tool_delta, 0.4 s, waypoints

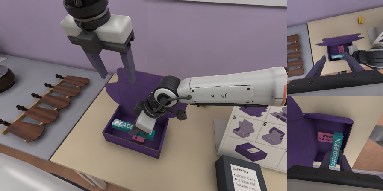R -38 464 273, -39 91 13, -33 0 -94, 29. L -75 236 309, 9 97 24, 94 -1 -33, 80. Base. Camera 570, 0 71 70, 100 0 0

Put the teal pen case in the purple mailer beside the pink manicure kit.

R517490541501501501471 L500500500 B500500500
